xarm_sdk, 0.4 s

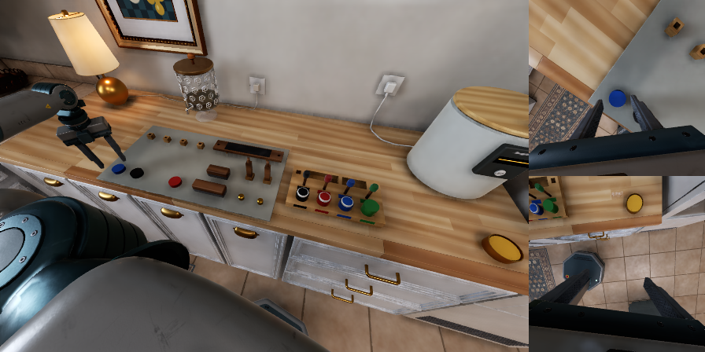R 370 -424 1227, 0 0 -100, 0 -100 0, 128. L 278 808 974, 0 0 -100, 87 -50 0, 64. Base. Head 30 50. Camera 119 40 1504, 56 32 -77, 50 -87 0
right.set_servo_cartesian([369.7, -423.6, 1226.8, -180.0, 0.1, 0.0])
right.set_gripper_position(850)
left.set_servo_cartesian([278.1, 808.0, 973.8, 179.8, 0.0, 60.2])
left.set_gripper_position(428)
base.move(0.0, 0.0, 0.0)
head.move(30.0, 49.9)

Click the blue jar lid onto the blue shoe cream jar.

right.set_servo_cartesian([369.6, -423.7, 1226.8, -180.0, 0.1, 0.0])
left.set_servo_cartesian([278.8, 805.4, 971.5, 179.8, 0.0, 60.0])
